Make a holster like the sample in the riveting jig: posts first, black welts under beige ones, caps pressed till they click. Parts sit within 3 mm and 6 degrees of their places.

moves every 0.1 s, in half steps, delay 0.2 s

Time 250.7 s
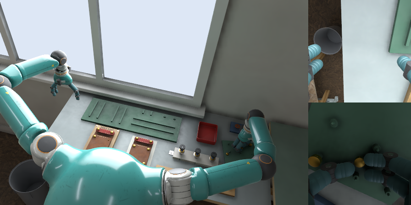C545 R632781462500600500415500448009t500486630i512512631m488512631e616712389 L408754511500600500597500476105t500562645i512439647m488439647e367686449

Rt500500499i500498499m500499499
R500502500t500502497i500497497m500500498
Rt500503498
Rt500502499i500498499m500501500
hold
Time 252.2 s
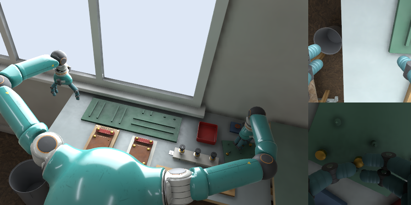C545 R631772462500600500414500448005t500487629i512511631m488507630e616707388 L408754511500600500597500476105t500562645i512439647m488439647e367686449

R422456501500512500500
R402482503500514500500
R391496503498514502500
R389500502500516502500e497498514
R387500502500516500500e494496521
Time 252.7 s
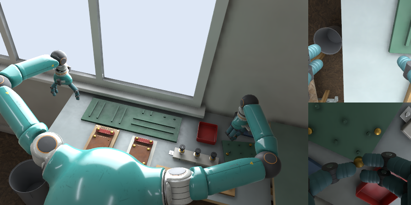C545 R612759462501600500410501456005t500487629i512511631m488507630e616704387 L408754511500600500597500476105t500562645i512439647m488439647e367686449

R388500500500516500500e492508531
R390500500500516502500e491516535
R390502500500514502500e487520542
R389498502500514502500e482512549
R389500502500516502500e476514556
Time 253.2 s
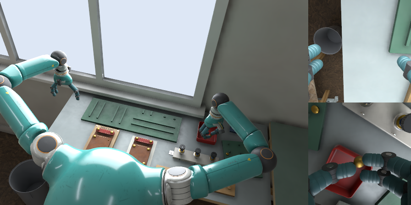C545 R584759462501600500405501468005t500487629i512511631m488507630e614705394 L407754511499600500597500476105t500562645i512439647m488439647e367686449

R390500500500516500500
R390500500500516500500
R391498503500516502500
R392500501500516502500
R390500500500514500500
